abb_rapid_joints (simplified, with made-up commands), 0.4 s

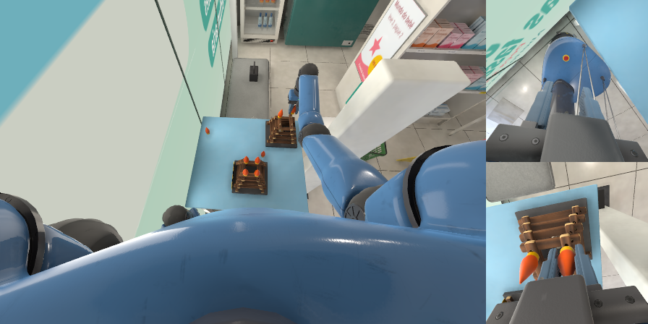R joints 12 47 50 0 -97 -3, 675 -345 176, 0 0 -100, -17 -99 0, 25. L joints -8 -44 136 0 -92 38, 171 204 84, 0 0 -100, 50 -86 0, 42. Torso joints 756. Base. Camera 90 -6 860, 41 -5 -91, -11 -99 0
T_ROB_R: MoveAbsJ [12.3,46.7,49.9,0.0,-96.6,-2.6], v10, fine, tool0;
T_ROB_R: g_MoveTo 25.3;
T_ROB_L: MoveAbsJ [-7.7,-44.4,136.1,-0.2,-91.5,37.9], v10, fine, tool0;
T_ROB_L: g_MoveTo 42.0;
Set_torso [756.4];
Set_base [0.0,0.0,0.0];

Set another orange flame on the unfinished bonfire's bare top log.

T_ROB_R: MoveAbsJ [12.2,45.6,51.9,0.0,-97.5,-2.5], v20, fine, tool0;
T_ROB_R: g_MoveTo 0.4;
T_ROB_L: MoveAbsJ [-7.6,-44.5,136.1,-0.2,-91.5,37.9], v10, fine, tool0;
